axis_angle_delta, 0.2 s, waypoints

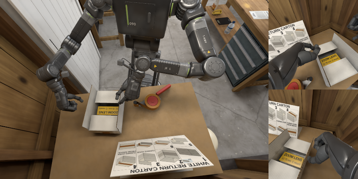R 548 -230 236, -8 46 -88, 99 17 0, 10, tips 13 10 124, 20 35 72, 6 35 72, -9 33 67, -20 34 62. L 440 -17 235, 8 -46 -88, -99 -17 0, 0, tips 56 -74 94, 32 -83 126, 6 -36 72, -9 -33 67, -20 -33 62. Base. Camera 694 134 874, -43 -14 -89, -23 97 -4

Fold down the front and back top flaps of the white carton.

right position: 0.3 -2.2 -2.3; rotation: 0.99 0.15 0.00 15.5; gripper: 1.0; thumb: 0.0 0.0 0.0; index: 0.0 -0.1 0.1; middle: 0.0 0.1 0.0; ring: 0.0 0.1 -0.1; little: 0.1 0.0 0.0
left position: -0.6 2.6 -2.8; rotation: -0.98 -0.20 0.01 7.6; gripper: 0.1; thumb: 0.0 0.0 0.0; index: 0.0 0.0 0.0; middle: 0.0 0.1 0.1; ring: 0.0 0.0 0.1; little: 0.1 0.0 0.0
base: 0.0 0.0 0.0
